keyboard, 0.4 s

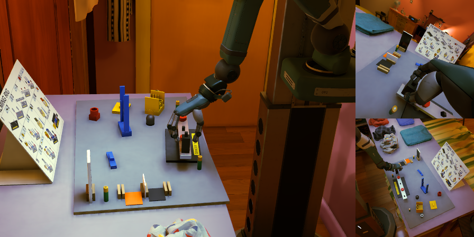R 52 767 1351, -1 97 -23, -100 -2 -2, 39, tips 15 20 124, 24 74 125, 7 73 125. Base. Camera 885, 2 46 89, 100 -4 0

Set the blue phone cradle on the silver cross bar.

> d1 r34 x1
